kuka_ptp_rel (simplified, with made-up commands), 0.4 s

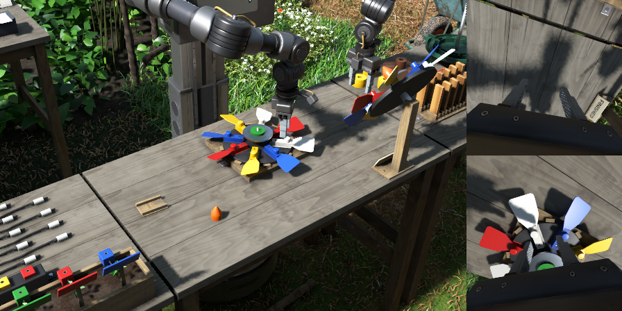R joints 87 -11 -113 91 -68 -4 -35, 412 54 110, 1 0 -100, 73 -69 1, 47. L joints 98 65 -124 130 -67 -14 -110, 350 401 145, 1 0 -100, 99 15 1, 64. Torso joints 882. Base. Camera 1663 -814 1119, -71 38 -59, 48 88 0

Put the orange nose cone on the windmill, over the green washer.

R: PTP_REL {A1 1.71, A2 11.94, A3 -1.39, A4 4.49, A5 1.76, A6 -0.21, A7 -7.86}
L: PTP_REL {A1 -0.04, A2 0.11, A3 -0.01, A4 -0.15, A5 0.08, A6 0.04, A7 -0.25}
